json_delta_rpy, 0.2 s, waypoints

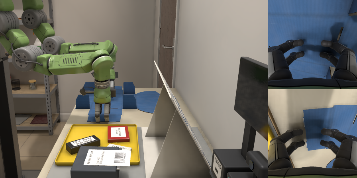R 473 -248 12, 0 17 -99, 0 99 17, 44, tips 18 -30 131, 18 29 130, -18 29 130, -18 -30 131. L 476 50 4, 1 -19 -98, -1 98 -19, 42, tips 19 28 129, 18 -30 131, -18 -30 131, -18 29 129. Base. Camera 574 -1304 456, 2 96 -29, 100 -2 1

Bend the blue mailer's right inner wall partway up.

{"right": {"position": {"x": 1.8, "y": -0.1, "z": -10.8}, "rotation": {"roll": -0.7, "pitch": 0.0, "yaw": 0.0}, "thumb": {"thumb_x": 0.0, "thumb_y": 0.0, "thumb_z": 0.1}, "index": {"index_x": 0.0, "index_y": 0.2, "index_z": 0.1}, "middle": {"middle_x": 0.0, "middle_y": 0.2, "middle_z": 0.1}, "ring": {"ring_x": 0.0, "ring_y": -0.1, "ring_z": 0.0}}, "left": {"position": {"x": -1.0, "y": -0.7, "z": -6.3}, "rotation": {"roll": -1.0, "pitch": 0.1, "yaw": -0.2}, "grip": 0.36, "thumb": {"thumb_x": -0.8, "thumb_y": 3.0, "thumb_z": 3.0}, "index": {"index_x": 0.0, "index_y": -0.2, "index_z": 0.1}, "middle": {"middle_x": 0.0, "middle_y": -0.2, "middle_z": 0.1}, "ring": {"ring_x": 0.0, "ring_y": 1.4, "ring_z": 2.1}}, "base": {"forward": 0.1, "left": -0.1, "turn_left": 0.0}}
